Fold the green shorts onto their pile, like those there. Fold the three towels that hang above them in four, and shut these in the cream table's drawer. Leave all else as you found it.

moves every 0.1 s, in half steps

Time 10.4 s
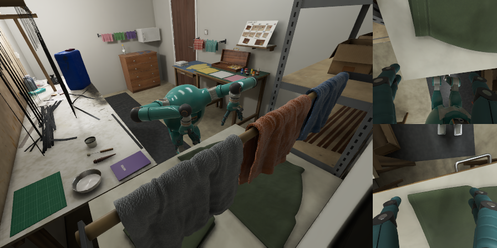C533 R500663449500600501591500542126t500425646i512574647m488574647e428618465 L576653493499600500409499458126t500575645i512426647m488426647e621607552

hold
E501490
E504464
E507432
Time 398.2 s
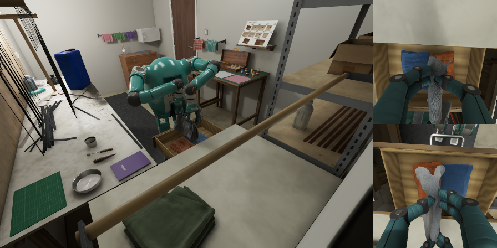C533 R490651512504599490573504568001t500493642i512510646m488512646e420604487 L509651485505599489419497441003t500507642i512488645m488487646e550577550

R479550497497500503500 L480550495497500503500
R484542496 L486542495
R491530498499500501500 L493528496499500501500
R496518499 L497518497
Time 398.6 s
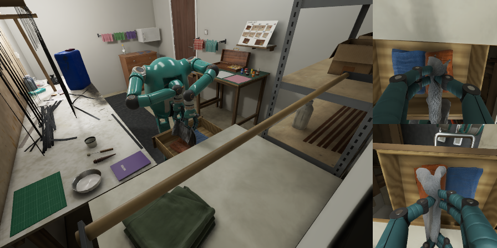C533 R486661511502599489573506568001t500493642i512510646m488512646e416608488 L506661484503599488419495441003t500507642i512488645m488487646e548583549

R499508499
hold
hold
hold
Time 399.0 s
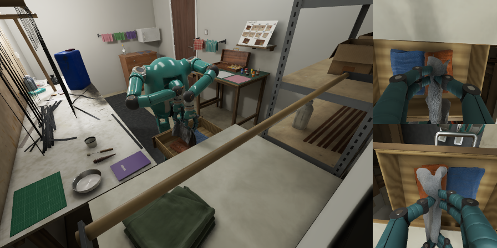C533 R486662511502599488573506568001t500493642i512510646m488512646e416609488 L506661484503599487419495442003t500507642i512488645m488487646e548583549

L500500500
hold
hold
hold
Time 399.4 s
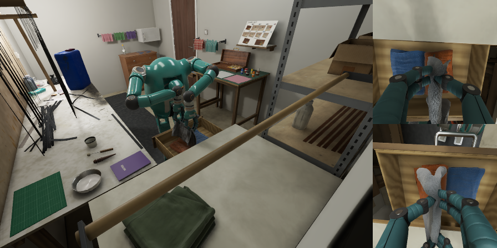C533 R486662511502599489574506568001t500493642i512510646m488512646e416609488 L506661484503599487419495442003t500507642i512488645m488487646e548583549

hold
hold
hold
hold
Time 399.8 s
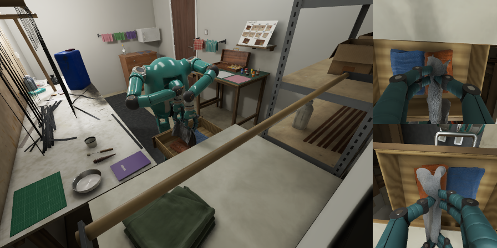C533 R486662511502599489573506568001t500493642i512510646m488512646e416609488 L506661484503599487419495442003t500507642i512488645m488487646e548583549

hold
hold
hold
hold
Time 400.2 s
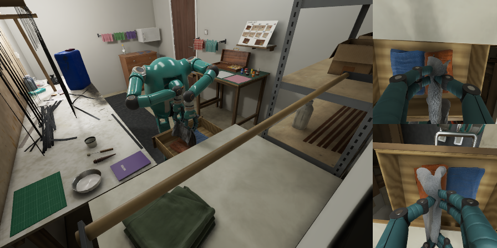C533 R486662511502599489573506568001t500493642i512510646m488512646e416609488 L506661484503599487419495442003t500507642i512488645m488487646e548583549

hold
hold
hold
R499504501499500501500 L500504500499500501500
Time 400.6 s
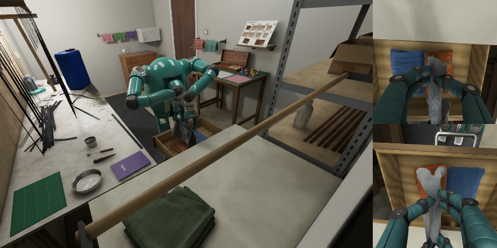C533 R486662511502599489573506568001t500493642i512510646m488512646e416609488 L506661484503599487419495442003t500507642i512488645m488487646e548583549

R500508503 L501508499
R503516503499500504500 L503516500497500503500
R503522503497500506500 L503522503497500506500
R506528505495500506500 L509530505495500509500
